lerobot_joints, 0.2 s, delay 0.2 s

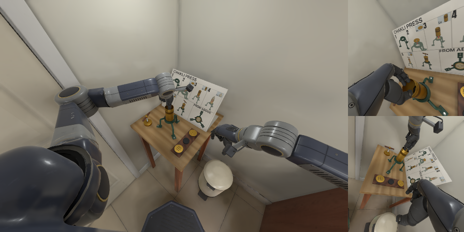R joints 49 87 -89 122 67 -61 36, 411 -68 201, 1 0 -100, 75 67 1, 42, tips 14 7 125, 15 86 126, 6 43 74, -10 41 66, -22 39 59. L joints 44 88 -86 96 52 -85 76, 565 217 209, 0 0 -100, -91 -41 0, 18, tips 15 -30 124, 23 -64 125, 6 -63 125, -10 -41 60, -22 -40 55. Torso joints 589. Base. Camera 109 26 650, 64 23 -73, 33 -94 0
{"right_j1.pos": 48.6, "right_j2.pos": 87.2, "right_j3.pos": -88.7, "right_j4.pos": 121.5, "right_j5.pos": 67.1, "right_j6.pos": -61.1, "right_j7.pos": 36.2, "right_grip.pos": 44, "right_thumb_x.pos": 14.5, "right_thumb_y.pos": 7.1, "right_thumb_z.pos": 124.8, "right_index_x.pos": 14.7, "right_index_y.pos": 85.6, "right_index_z.pos": 125.5, "right_middle_x.pos": 6.0, "right_middle_y.pos": 43.3, "right_middle_z.pos": 74.2, "right_ring_x.pos": -9.8, "right_ring_y.pos": 40.6, "right_ring_z.pos": 65.5, "right_little_x.pos": -21.6, "right_little_y.pos": 39.1, "right_little_z.pos": 59.4, "left_j1.pos": 43.7, "left_j2.pos": 87.7, "left_j3.pos": -86.2, "left_j4.pos": 95.6, "left_j5.pos": 52.1, "left_j6.pos": -84.9, "left_j7.pos": 76.3, "left_grip.pos": 19, "left_thumb_x.pos": 15.3, "left_thumb_y.pos": -30.0, "left_thumb_z.pos": 124.2, "left_index_x.pos": 23.0, "left_index_y.pos": -63.9, "left_index_z.pos": 125.4, "left_middle_x.pos": 5.9, "left_middle_y.pos": -62.5, "left_middle_z.pos": 124.7, "left_ring_x.pos": -9.8, "left_ring_y.pos": -41.4, "left_ring_z.pos": 60.4, "left_little_x.pos": -21.8, "left_little_y.pos": -40.1, "left_little_z.pos": 54.6, "t1.pos": 589.0, "forward.pos": 0.0, "left.pos": 0.0, "turn_left.pos": 0.0}

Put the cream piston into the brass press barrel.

{"right_j1.pos": 48.6, "right_j2.pos": 87.2, "right_j3.pos": -88.7, "right_j4.pos": 121.6, "right_j5.pos": 67.1, "right_j6.pos": -61.1, "right_j7.pos": 36.3, "right_grip.pos": 44, "right_thumb_x.pos": 14.4, "right_thumb_y.pos": 7.2, "right_thumb_z.pos": 124.8, "right_index_x.pos": 14.7, "right_index_y.pos": 85.8, "right_index_z.pos": 125.5, "right_middle_x.pos": 6.0, "right_middle_y.pos": 43.3, "right_middle_z.pos": 74.3, "right_ring_x.pos": -9.8, "right_ring_y.pos": 40.6, "right_ring_z.pos": 65.1, "right_little_x.pos": -21.1, "right_little_y.pos": 39.1, "right_little_z.pos": 58.9, "left_j1.pos": 43.7, "left_j2.pos": 89.5, "left_j3.pos": -83.9, "left_j4.pos": 94.6, "left_j5.pos": 53.3, "left_j6.pos": -90.0, "left_j7.pos": 79.7, "left_grip.pos": 28, "left_thumb_x.pos": 15.3, "left_thumb_y.pos": -26.0, "left_thumb_z.pos": 124.2, "left_index_x.pos": 24.0, "left_index_y.pos": -66.9, "left_index_z.pos": 125.4, "left_middle_x.pos": 6.1, "left_middle_y.pos": -67.9, "left_middle_z.pos": 124.7, "left_ring_x.pos": -9.8, "left_ring_y.pos": -40.8, "left_ring_z.pos": 64.5, "left_little_x.pos": -21.8, "left_little_y.pos": -40.1, "left_little_z.pos": 57.6, "t1.pos": 589.1, "forward.pos": 0.1, "left.pos": 0.0, "turn_left.pos": 0.0}
